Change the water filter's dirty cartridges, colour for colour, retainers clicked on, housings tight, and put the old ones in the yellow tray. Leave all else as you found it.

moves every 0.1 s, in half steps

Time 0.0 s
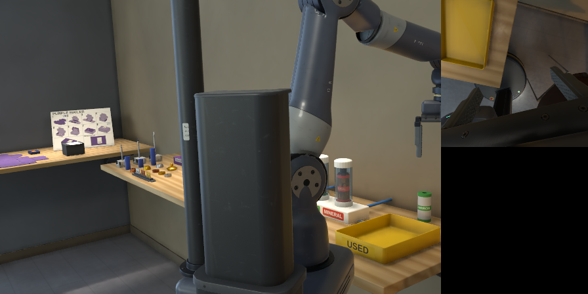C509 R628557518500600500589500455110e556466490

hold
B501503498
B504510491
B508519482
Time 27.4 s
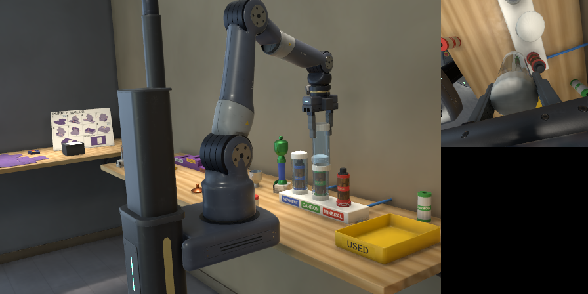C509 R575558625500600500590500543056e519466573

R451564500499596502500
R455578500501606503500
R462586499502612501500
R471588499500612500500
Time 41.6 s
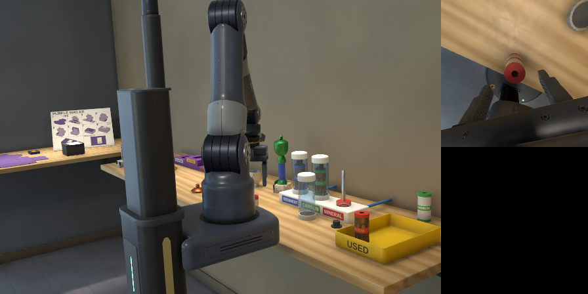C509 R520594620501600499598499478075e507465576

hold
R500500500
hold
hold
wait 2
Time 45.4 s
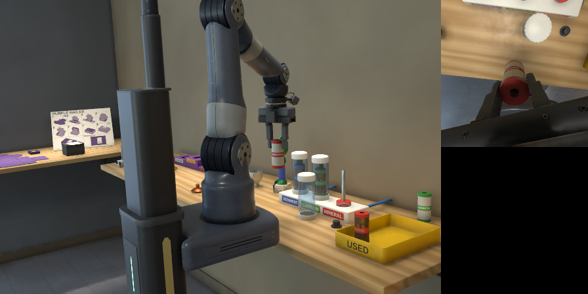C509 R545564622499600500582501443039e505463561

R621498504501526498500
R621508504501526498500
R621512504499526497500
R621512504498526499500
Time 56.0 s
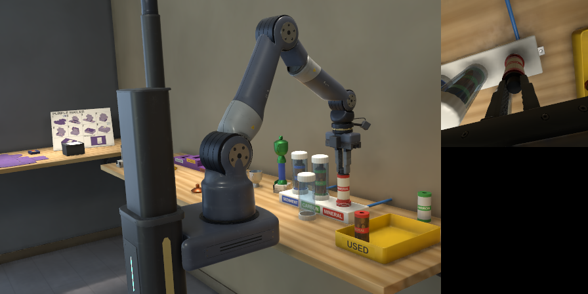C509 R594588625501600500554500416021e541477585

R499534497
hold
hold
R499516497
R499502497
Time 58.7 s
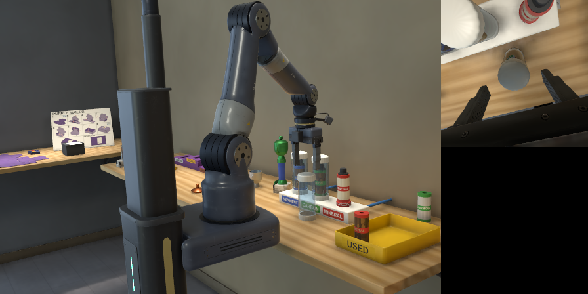C509 R565582625500600500554500416084e522468578

hold
R500500500
hold
R501500498
hold
R501502498500500500488
R498514499
R498528499
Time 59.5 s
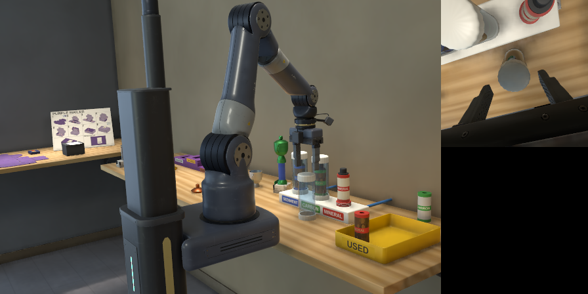C509 R565583625500600500554500416072e522468579

R499548497
R501562498
R501556498
R499538497
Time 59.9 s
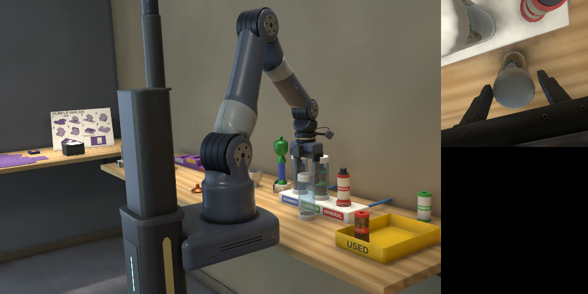C509 R565595625500600499554500416072e528472585

R499518497
R498504499502500501480
hold
hold
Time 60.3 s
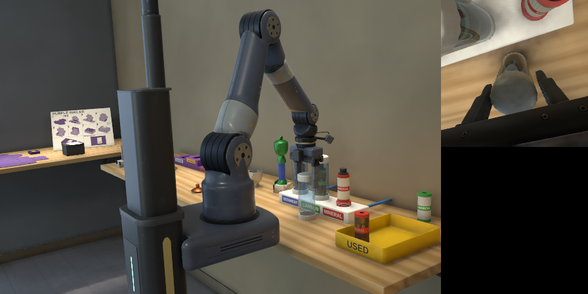C509 R565597625500600500554500416063e529473586

hold
hold
hold
R501484498500500500495
R501468498500498500500
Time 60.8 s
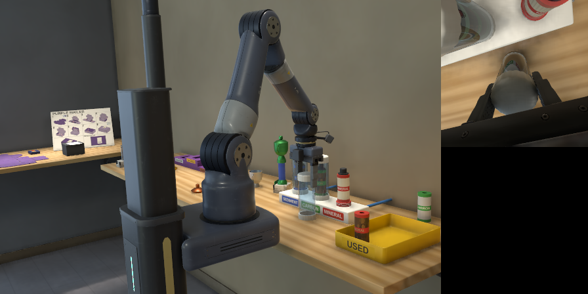C509 R565596625500600500554500416057e529472586

R499462497500486500500
R499458497500468500500
R503444499500440500500
R504428500500414500500
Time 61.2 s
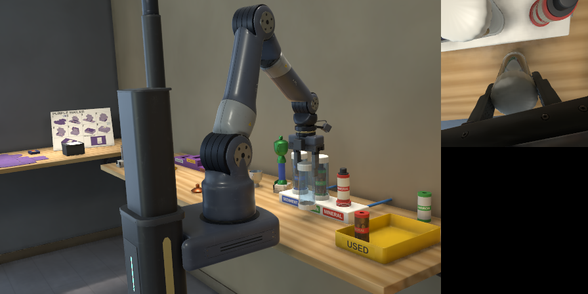C509 R565588625500600500568500427057e524469581

R507420499501402498500
R513416497501396498500
R517418497498394499500
R523422498498394499500
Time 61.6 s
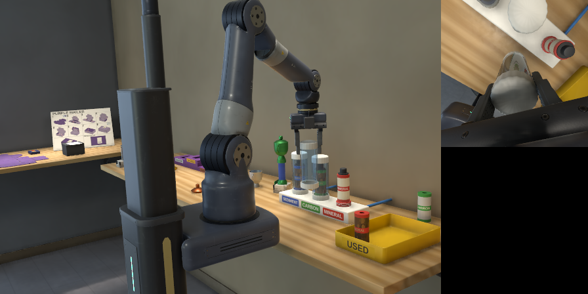C509 R568568625500600500600500503057e518466573

R532426498500394500500
R539430497500396500500
R544442497501406498500
R544454497501418498500
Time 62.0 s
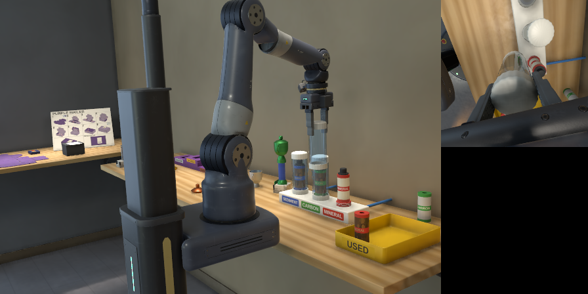C509 R575554625500600500571500571057e518466572

R538468496500436500500
R535478497498448499500
R546480498499436497500
R557482497501416498500
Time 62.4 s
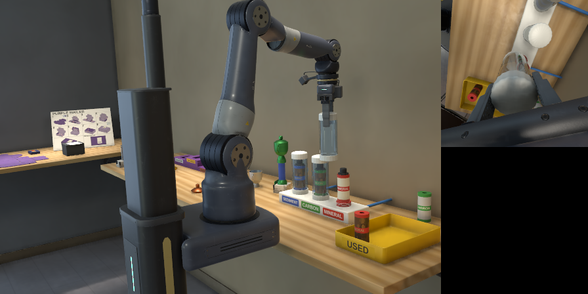C509 R583548625500600500537500593057e522467573

R557502497500412500500
R547524496500418500500
R526532497500436500500
R510526498501458498500
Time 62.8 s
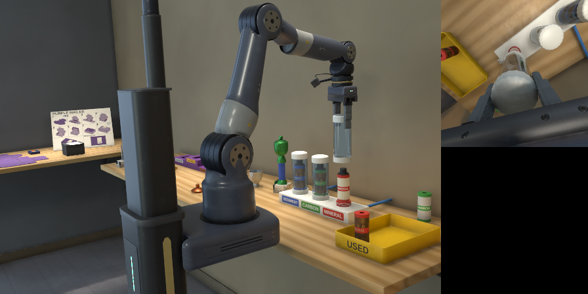C509 R594551625499600500471500596057e529470577

R501514498501480498500
hold
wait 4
R498498499
hold
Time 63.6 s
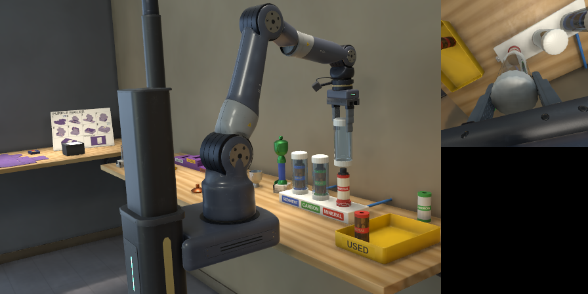C509 R595553625500600500463500593057e530470577

hold
hold
R499512497
R499532497
R499556497
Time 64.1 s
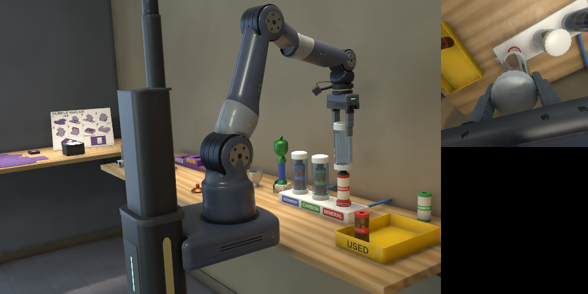C509 R595558625500600500463500593057e530470578

R499578497
R499588497
R499588497
R498574499
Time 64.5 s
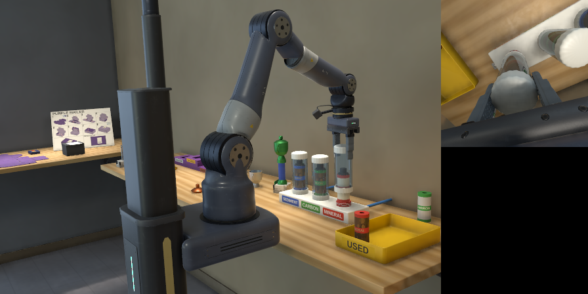C509 R594577625500600500463500593057e536474582

R500554500
R499538497
R499526497
hold
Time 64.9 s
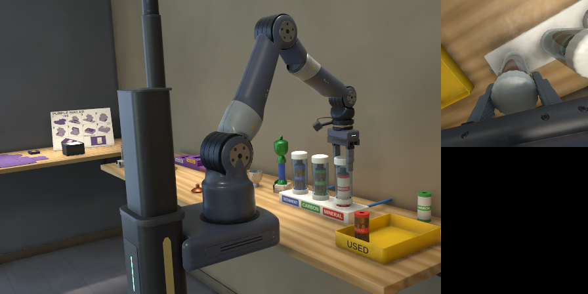C509 R595585625500600500463500593057e540476584

R499502497
hold
hold
R499502497500548500500
R499502497500598500500
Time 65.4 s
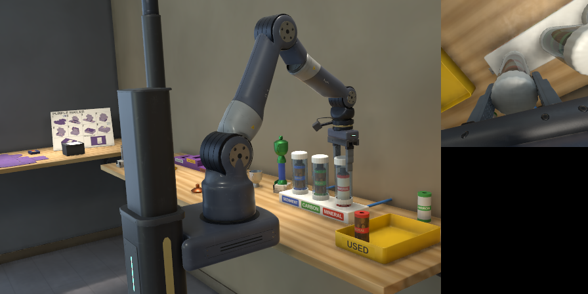C509 R595585625500600500476500597057e540476585

R499502497500618500500
R499502497500620500500
R499502497502622501500
R499502497502622501500
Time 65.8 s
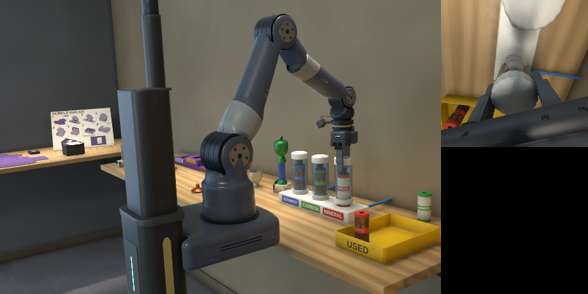C509 R595585625500600500551500586057e540476585

R499502497502620501500
R499502497502620501500
R499502497502620501500
R499502497500620500500
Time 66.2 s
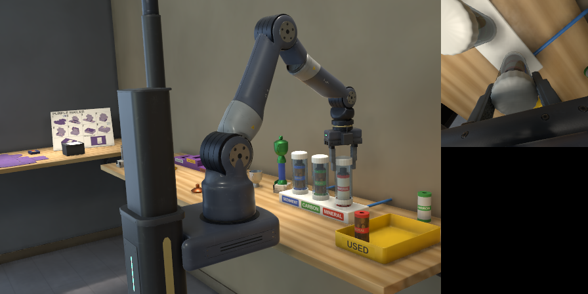C509 R595585625500600500600500504057e540476585

R499502497500620500500
R499502497502620501500
R499502497502622501500
R497502496502620501500
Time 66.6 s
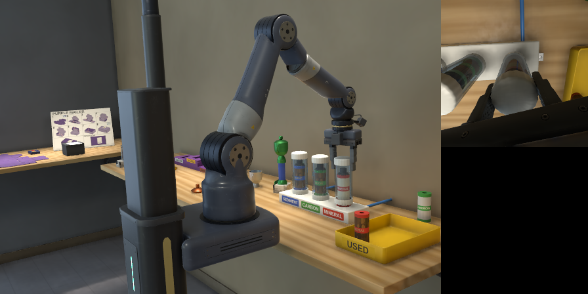C509 R595585625501600500573499432057e540476585

R497502496501618503500
R499502497502620501500
R499502497502622501500
R499502497502622501500
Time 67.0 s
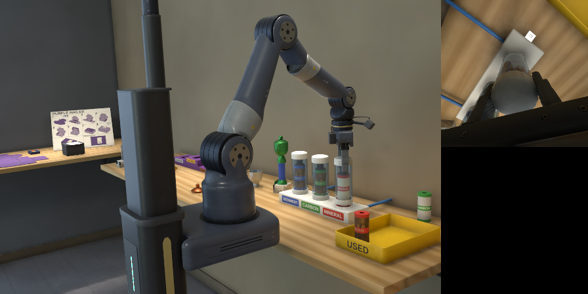C509 R595585625500600499482499402057e540477585

R499502497502620501500
R499502497503620499500
R499502497503620499500
R499502497503620499500
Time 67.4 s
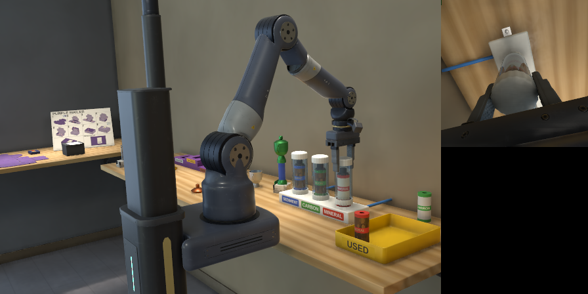C509 R595585625500600499412499452057e540477585

R499502497503620499500
R499500497501620498500
R499500497500622500500
R499500497500612500500
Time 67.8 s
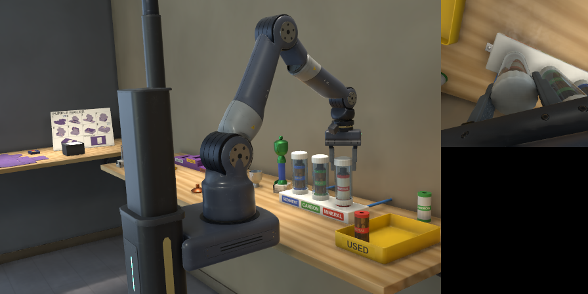C509 R595585625500600500408500540057e540477585

R499500497500568500500
R499500497500526500500
hold
hold
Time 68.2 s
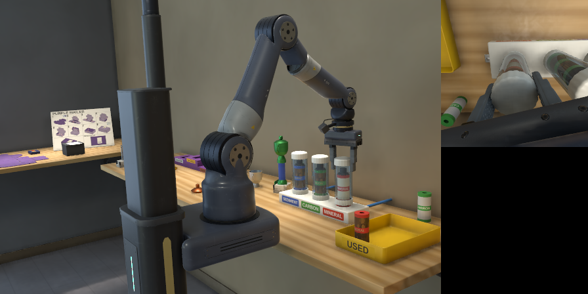C509 R595585625500600500424500566057e540477585

R499500497500500500510
R499500497500490500500
R499498497500450500500
R499498497501406498500
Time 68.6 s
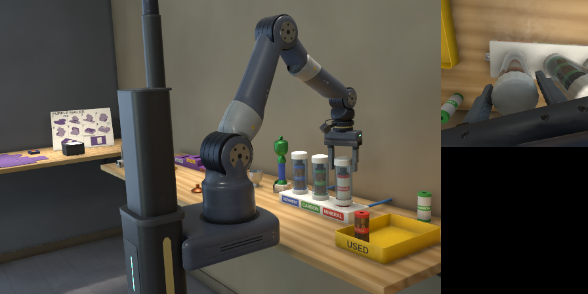C509 R594586625500600500415500553067e540477585

R500498500501384498500
R500498500500380500500
R500498500498382499500
R499500497500382500500
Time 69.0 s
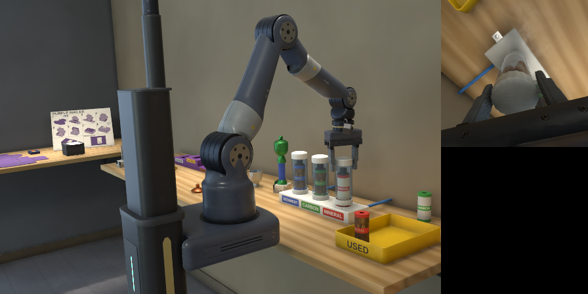C509 R595585625500600500402500480067e540477585

R498500499500380500500
R499498497500380500500
R498498499500380500500
R499498497500382500500
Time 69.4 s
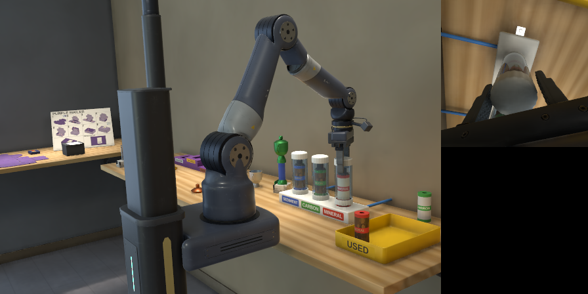C509 R594585625500600500465500406067e540477585

R498500499500380500500
R499500497500380500500
R501500498500382500500
R501498498501382498500
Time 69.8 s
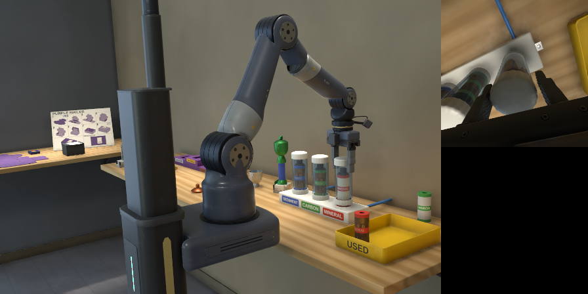C509 R595586625500600500551500414067e540477585

R498498499501382498500
R498498499500380500500
R498498499500382500500
R501500498500380500500
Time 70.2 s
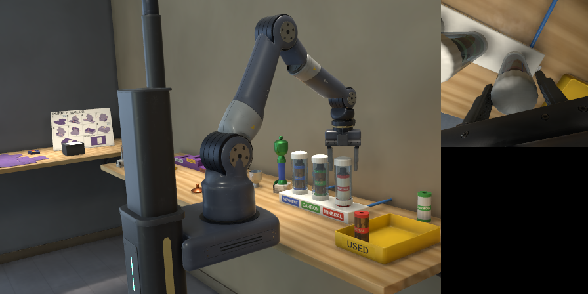C509 R594585625500600500599500485067e540477585

R499500497498380499500
R499498497499382497500
R498498499500382500500
R500498500500382500500
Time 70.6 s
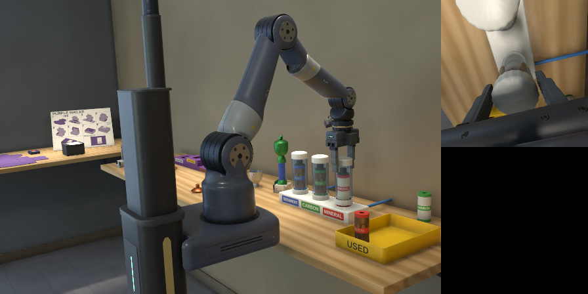C509 R594585625500600500573500568067e540477585

R501500498500382500500
R499500497500382500500
R499500497500380500500
R498498499501388498486
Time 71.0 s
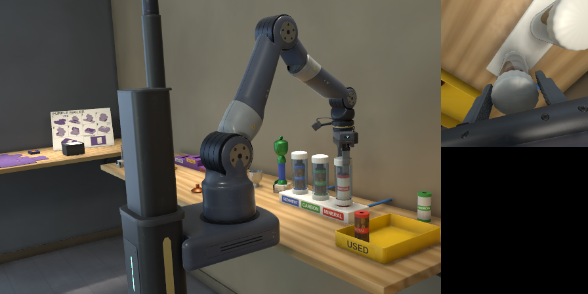C509 R595586625500600500504500600067e540477585

R498498499501432498500
R498498499500476500500
hold
R499498497500510500500
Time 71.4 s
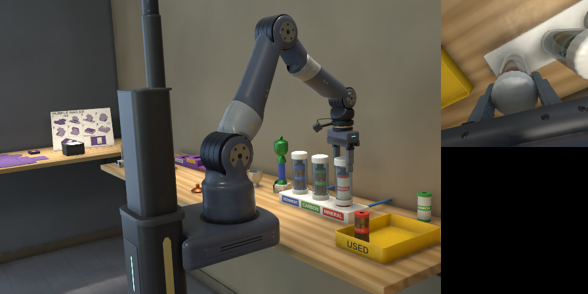C509 R594585625500600500463500593056e540477585

R499498497500552500495
R499498497500594500500
R499500497500614500500
R499500497500618500500
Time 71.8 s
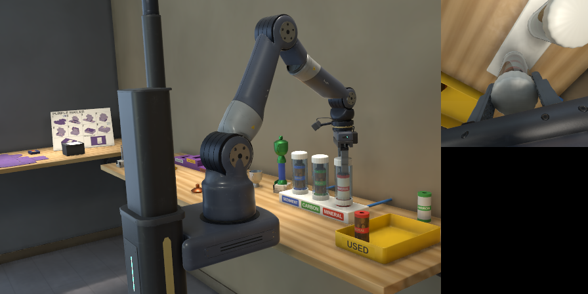C509 R594586625500600500510500600056e540477585

R499498497502618501500
R499498497502620501500
R499498497502620501500
R499498497500620500500
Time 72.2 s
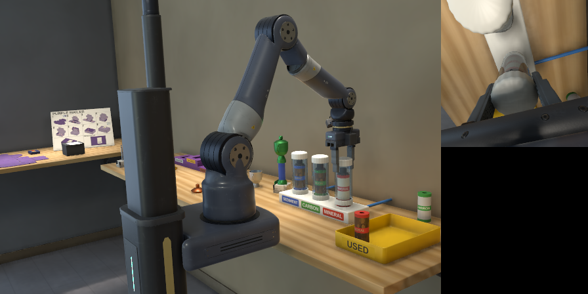C509 R595586625500600500589500545056e540477585

R499498497500618500500
R499498497502618501500
R499498497502618501500
R499498497500620500500
